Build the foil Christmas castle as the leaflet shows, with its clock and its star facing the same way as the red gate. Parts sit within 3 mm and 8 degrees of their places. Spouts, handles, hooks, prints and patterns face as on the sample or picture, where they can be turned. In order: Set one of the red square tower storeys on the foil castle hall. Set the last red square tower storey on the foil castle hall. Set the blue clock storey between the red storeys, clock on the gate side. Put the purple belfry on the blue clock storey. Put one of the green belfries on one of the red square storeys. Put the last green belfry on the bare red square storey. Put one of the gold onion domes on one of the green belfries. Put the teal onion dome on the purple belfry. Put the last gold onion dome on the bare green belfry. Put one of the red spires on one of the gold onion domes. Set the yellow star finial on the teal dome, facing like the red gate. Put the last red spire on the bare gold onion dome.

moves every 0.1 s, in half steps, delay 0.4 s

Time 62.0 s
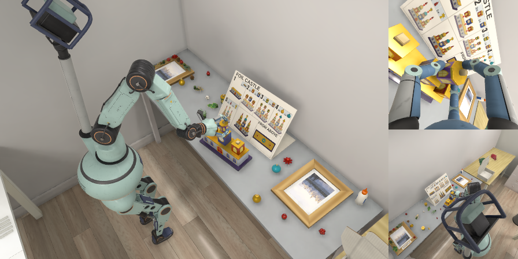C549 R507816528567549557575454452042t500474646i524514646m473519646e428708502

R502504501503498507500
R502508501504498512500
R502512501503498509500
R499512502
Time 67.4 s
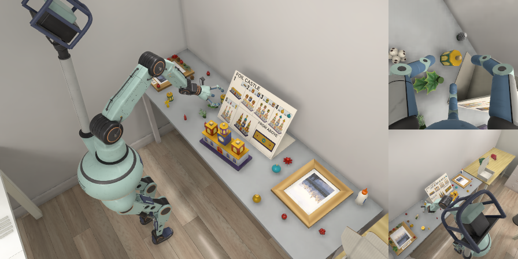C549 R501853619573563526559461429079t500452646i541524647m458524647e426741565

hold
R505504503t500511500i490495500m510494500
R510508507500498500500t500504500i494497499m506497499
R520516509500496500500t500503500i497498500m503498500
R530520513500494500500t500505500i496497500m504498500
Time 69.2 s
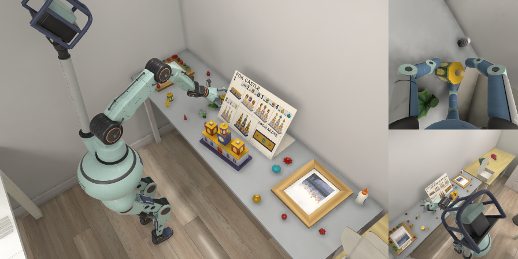C549 R511861624572563529562461432055t500464646i531518646m469518647e431752565

Rt500499500i496498500m500499500
Rt500501500i500499500m501499500
Rt500508497i492495497m510494496
Rt500516494i484491493m518489492
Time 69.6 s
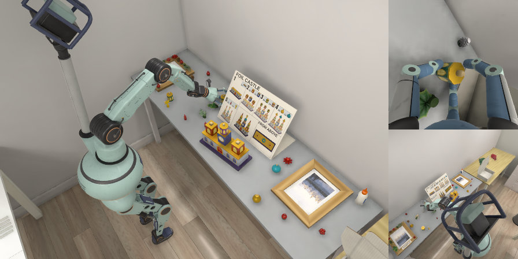C549 R511861624572563529562461432044t500471647i526515646m474516647e431752565

Rt500519493i479488490m523486489
hold
Rt500517493
Rm521486489
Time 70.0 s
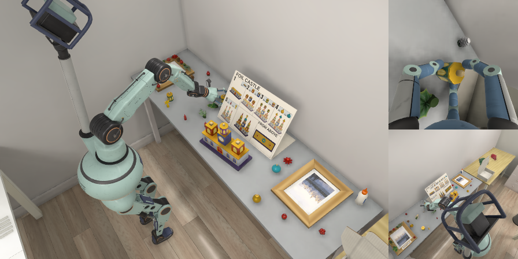C549 R511861623572563529562461432041t500472646i524514646m475515646e431752565

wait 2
R500496500
R500488500i480489490m520485489
R498472499
R495456494500498500500
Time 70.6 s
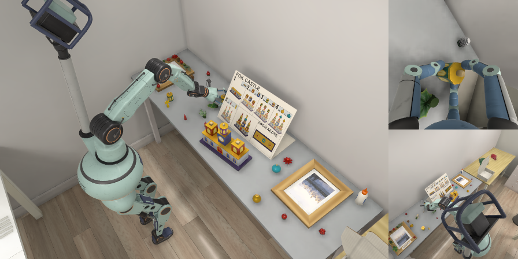C549 R511861624572563529562461432038t500473646i523513646m476515646e431752565

R477446477500494500500
R455442456500492500500
R439446441500488500500
R434452430500484500500
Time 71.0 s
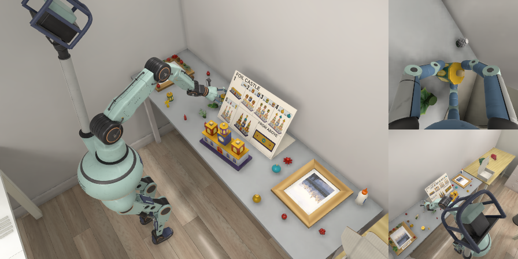C549 R511856623572563529562461432038t500473646i523513646m476515646e430747564

R437456422500482500500
R445456418500482500500
R453456414500482500500
R461454409500484500500
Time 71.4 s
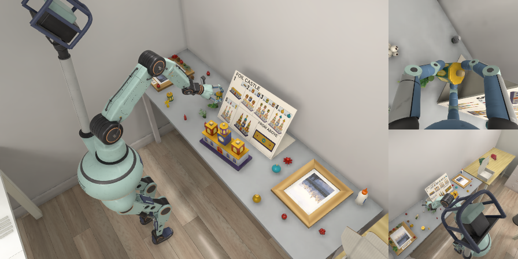C549 R500845613570563535567461437038t500473646i522513646m476515646e426729556

R471454405500484500500
R480454403498482499500i481490490m520484489
R488454402497484500500
R497454403499488502500
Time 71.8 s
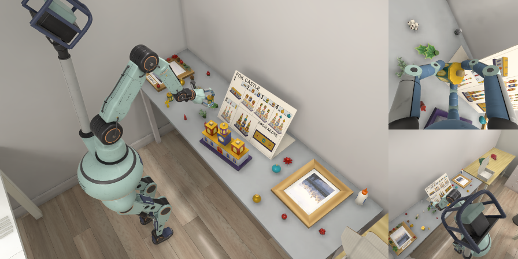C549 R489835595564562545575460447038t500473646i522513646m476515646e422715542

R506456400500492500500
R515458401
R523464404
R527474412
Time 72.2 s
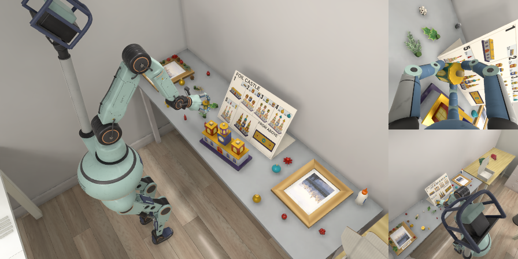C549 R485825575559562552581460457038t500473646i522513645m475514646e417704526

R523494436
R513514460
R505520482
R503516495
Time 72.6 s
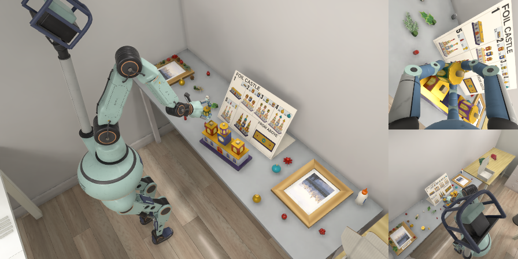C549 R488816553557562554582460459038t500473646i522513645m475514646e414699514

hold
Ri482489491
hold
hold
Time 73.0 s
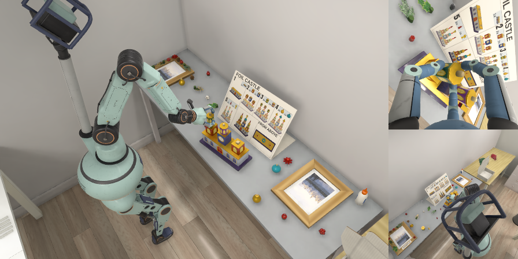C549 R491818546557562554582460459038t500473646i522513645m475514646e417701513

R500506500500498500500
R501510498500496497500
R501510498
R500510500
R499512502
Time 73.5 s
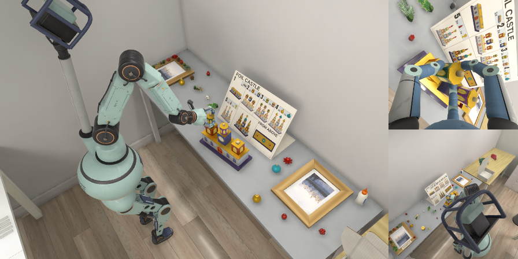C549 R491819546557562554582460459038t500473646i522513645m475514646e418702513

R500512500
hold
R500510500
hold
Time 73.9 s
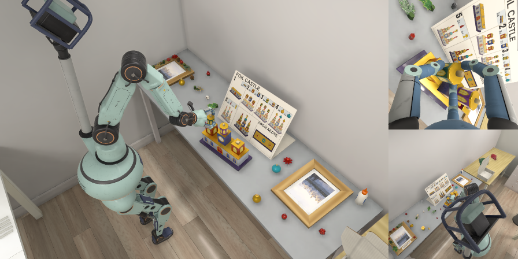C549 R491821546557561554582459460038t500473646i522513645m475514646e420703513

hold
R500502500i481487491m519483490
R500496500500500500500
R500490500500502500500
R500486500500506500500
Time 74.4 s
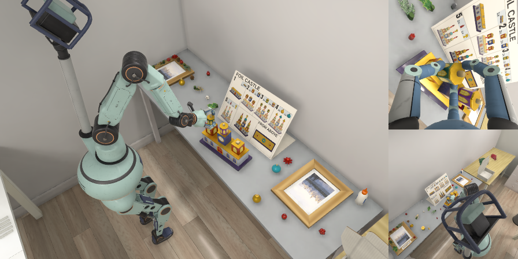C549 R491821546558561555582459460038t500474646i523514646m476515646e421703513

R498490503500518500500i482490491
R499496504500530500500
R498498506500534500500
R497500505500536500500
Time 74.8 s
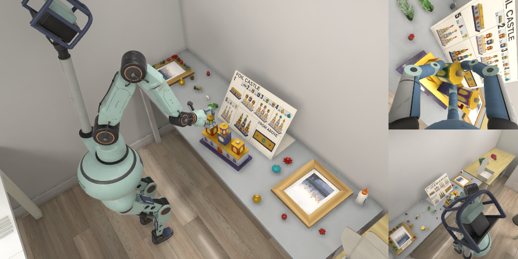C549 R491820546559561553581459458038t500473646i522513645m475514646e419702513

R498500503500536500500
R498500503500536500500
R499500504499536502500
R500500503499534502500t499517493i483489492m521484489
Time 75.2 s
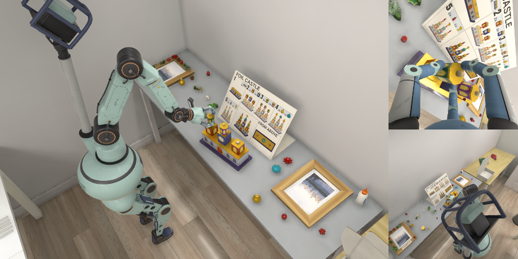C549 R491819546570561538569459440038t500473646i522513645m475514646e415701517

R500498503500536500500
R500500503500536500500
R499500504500532500500
R500500503500526500500
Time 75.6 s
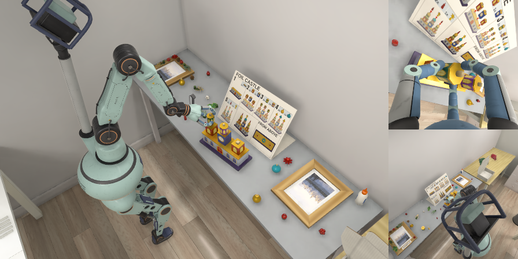C549 R491819546577562518551459424038t500473646i522513645m475514646e412700523

R500500500500518500500
hold
R500500500500504500500
hold
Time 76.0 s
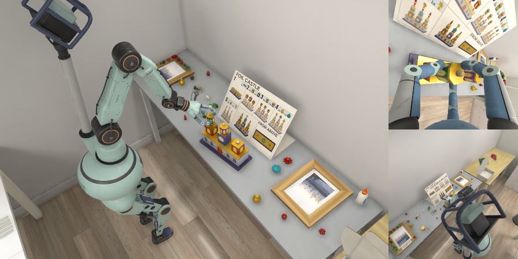C549 R491819546579562500532459414038t500473646i522513646m475514646e411701528

R500500500500500500500
hold
hold
R501504496500498497500t499518493i484489492
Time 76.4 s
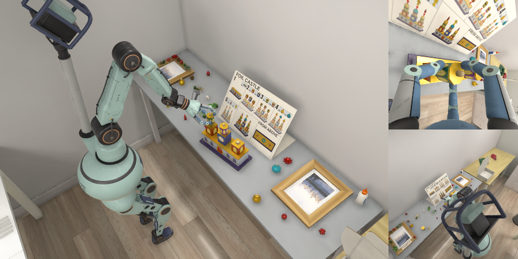C549 R491819546579562496528459413038t500473646i522513646m475514646e411702529

R501508491498498496500
R502508494
R501506498
R501506498
R500506500
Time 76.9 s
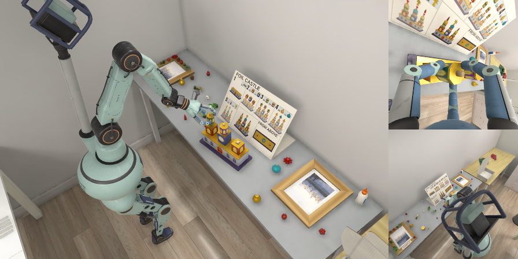C549 R491820546579561497528459413038t500473646i522513646m475514646e412702529

R500508500
R500512500
R500514500
R500514500
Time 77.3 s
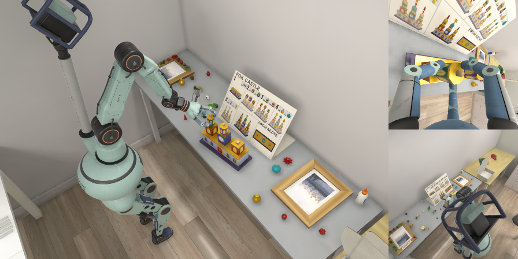C549 R492821545580560497528458414038t500473646i522513646m475514646e413703530

R500516500
R500516500
hold
R501510498
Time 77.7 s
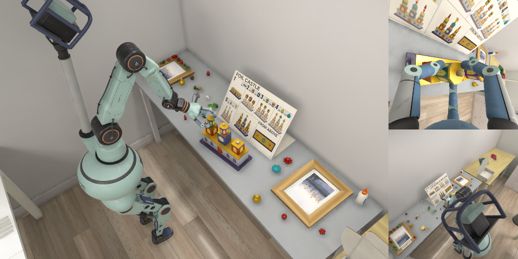C549 R492823545580560497528458414038t500473646i522513646m475514646e415705531

hold
hold
R501504498t500509497i491494496m511491495
R501500498500500500500t500499500i499500500m501500500
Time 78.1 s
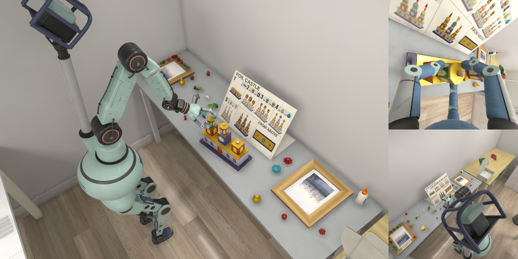C549 R491824545580560497528458413038t500473646i523513646m476515646e416705531

Rt500498500i502501500m498501500
Rt500496500i504502500m497502500
R500498500t500490500i510506500m491505500
R497494500t500480500i517509500m484508500
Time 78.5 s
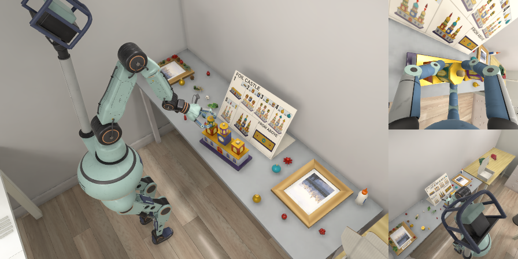C549 R491824545580560497528459413040t500472646i523514646m475515646e416705531

R492484501t500485500i513507500m488506500
R485472504t500492500
R475464512500498500500t500499500
R462466523500494500500
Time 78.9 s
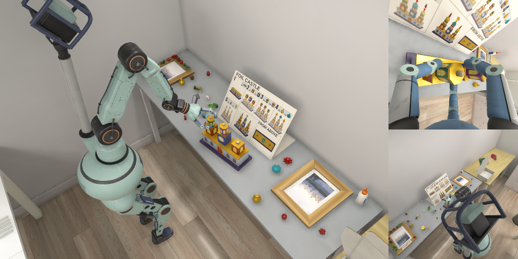C549 R491824545580560497528458413062t500460646i533519646m466520647e415705531

R451484539499484502500
R444504556500472503500
R445518562500466503500
R450524558499462504500
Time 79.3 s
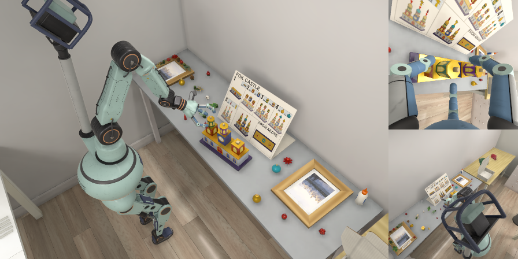C549 R486817547580560499529458414077t500453646i540523646m460523646e407700528

R454526556499462504500
R456526557499462504500
R453526557499460504500
R453524557501460506500
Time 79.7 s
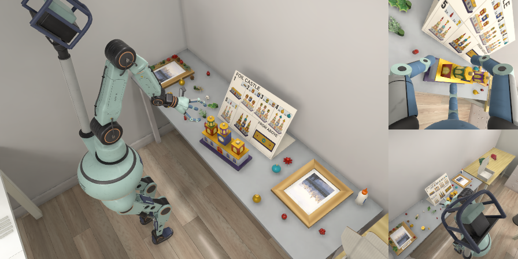C549 R474820560577561517550459424077t500453646i540523646m460524646e405699530

R454526558499462504500
R456526557499462504500
R454526558499460504500
R454524558499460504500
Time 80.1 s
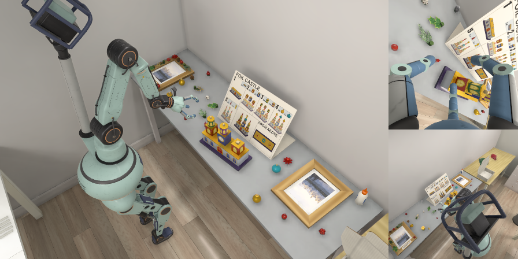C549 R463825574567564538571460442077t500453646i540523646m460524646e406701534

R456524560498462503500
R456526560498462503500
R454526558498462503500
R457524558498462503500
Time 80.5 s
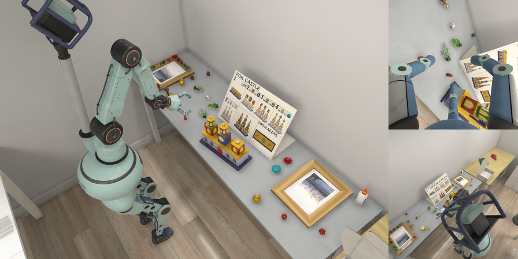C549 R453831587552566554585461465077t500453646i540523646m460524646e409704539

R457526558498462503500
R457526558499462502500
R456526560499460502500
R458526561498462503500
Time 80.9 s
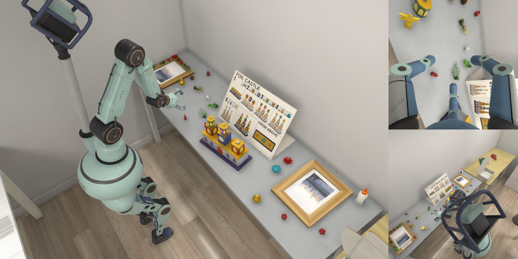C549 R442836600534568565592462491077t500453646i540523646m460524646e411709544

R460532565496464502500
R460536567497468500500
R473534557499480502500
R487528540
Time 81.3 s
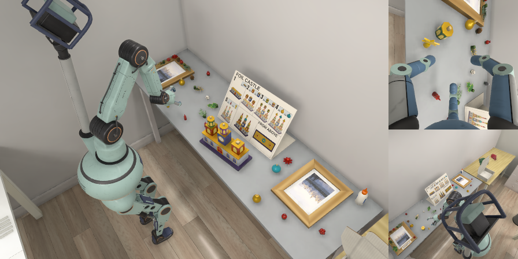C549 R432842614514570570591464518077t500453646i540523646m460524646e413714551

R495518521500498500500
R499510509
R502504504
hold
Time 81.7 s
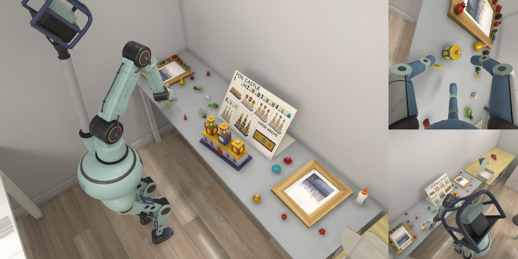C549 R425849626502571570588465532077t500453646i540523646m460524646e413722559

R500500500
hold
Rt500506500i495497500m505497500
R498504506t500502500i498499500m502499500
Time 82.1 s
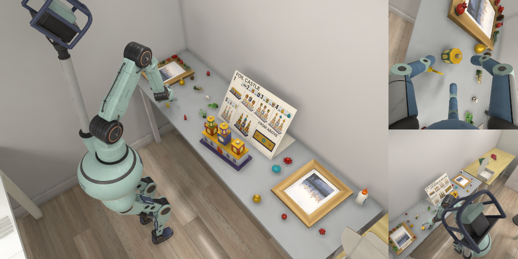C549 R425851627502571570588465533077t500453646i540523646m460524646e414723560

R497510515t500507499i490495499m510494499
R495518525t500505500i496498500m504497500
R493526534500498500500i496498500m504497500
R495532538t500504501i498498501m503498501
R499532536t500502500i497498500m503498500
R499524526t500509498i488493497m512493497
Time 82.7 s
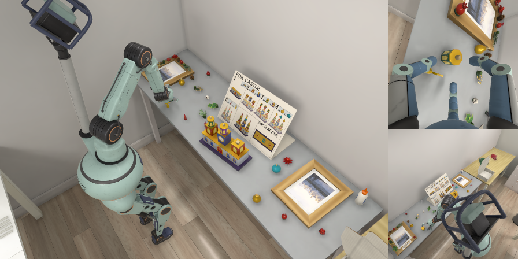C549 R425852629502571570588465533064t500458646i534520646m466520646e413725563

R499516516t500504499i496498499m505498499
R500508507t500500501i502501501m498502501
hold
Ri504503502
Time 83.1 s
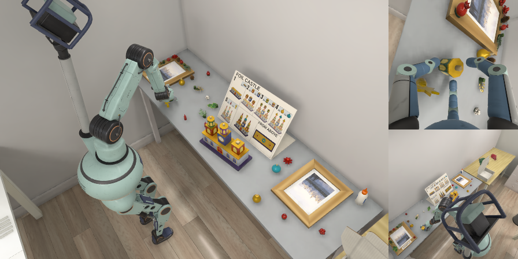C549 R424859637501571570587465534056t500463646i531518646m469517647e413732568

Ri502501501
Rm499500500
R501498506
R500496510
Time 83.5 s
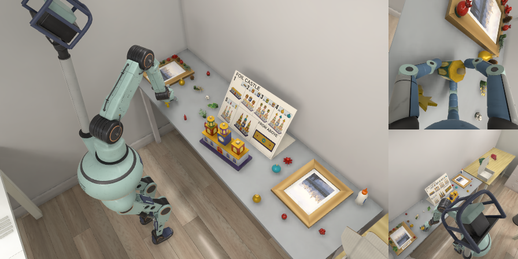C549 R424861638502571570587465534053t500465647i530517646m471517647e413733569

R500496507
hold
hold
hold
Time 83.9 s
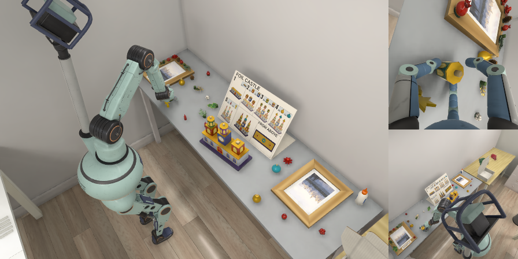C549 R424860639502571570587465534055t500465647i531518647m469518647e413733569

Rt500506500i495497500m505497500
hold
Rt500506500i494497500m505497500
Rt500506500i494497500m505497500
Rt500501499i495497499m501500499
Ri495497499
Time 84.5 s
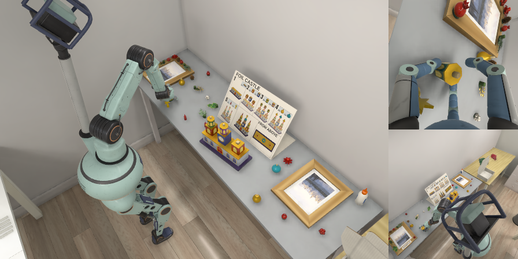C549 R424860640502571570587465534049t500468647i529516647m472516647e413733569

Ri495497499m500499499
Ri498499500
Rt500507498i493496497m509494497
Rt500514495i486492493m517490493
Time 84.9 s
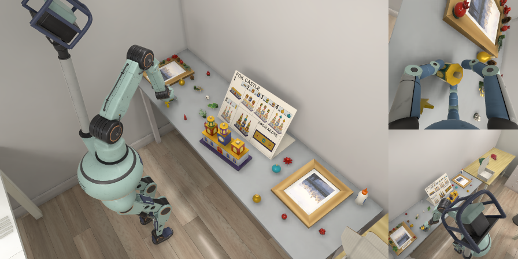C549 R424860640502571570587465534042t500470647i522513647m473516647e413733569

Rt500519493i480488489m523487490
hold
hold
Ri483490491m520487490
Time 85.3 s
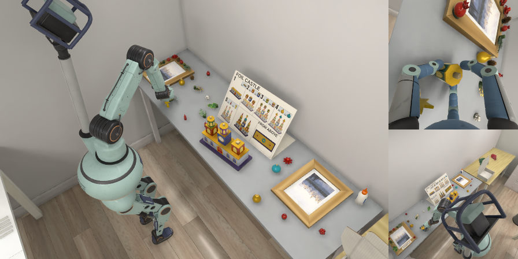C549 R424860640502571570587465534038t500471646i520511646m474515646e413733569

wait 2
R500498500
R501492498
R500484500501500498500
R502472497502500497500t500515494i486492493m518487491
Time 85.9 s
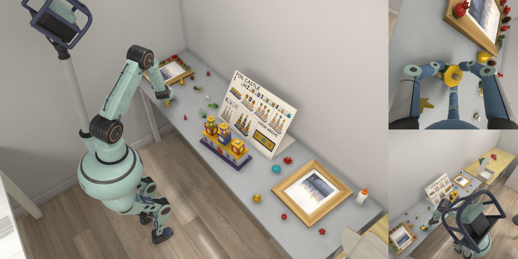C549 R424860640502571570587465534035t500473646i518510645m476515646e413733569

R515458489504504498500t500517493i484490491m520485490
R532446476504508498500
R552440463504510498500
R568442452503514500500i485491492
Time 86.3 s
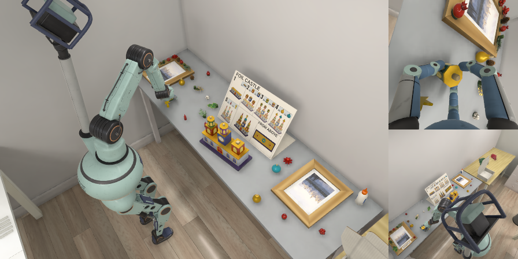C549 R424857640502571571587464533035t500473646i518510645m476515646e412730568

R577446446503516502500
R577450446503516502500
R577454442503516502500
R577458439502516501500
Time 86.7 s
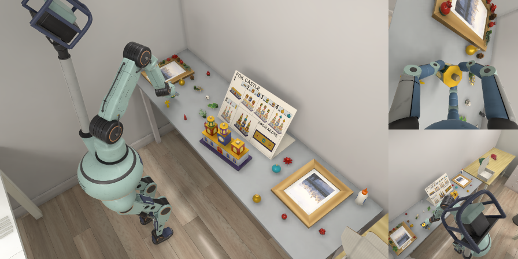C549 R433845633508569572588462527035t500472646i517510644m475515646e413720558

R575460438502516501500
R576460433502518501500
R574464429500518500500
R572468428500518500500
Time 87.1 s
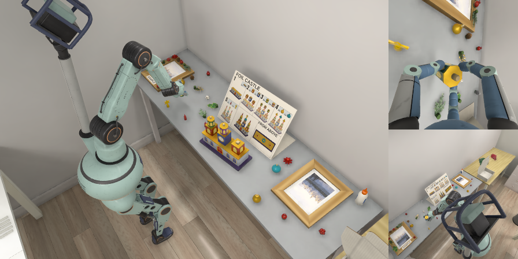C549 R450835621515567573592463515035t500472646i517510644m475515646e417713546

R571468425500518500500
R570470424500518500500
R568470423500518500500i486491493m520485490
R568472420497518500500
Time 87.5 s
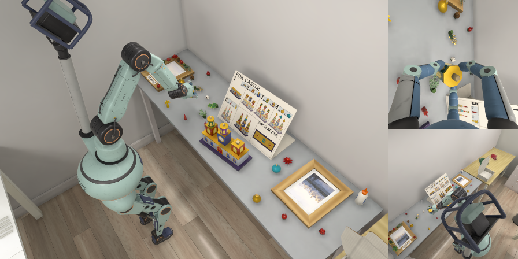C549 R466826606524566571593464503035t500472646i517510644m475515646e418708535

R566474422497518500500
R568476420498518499500
R565476421498518499500
R564476418497518498500
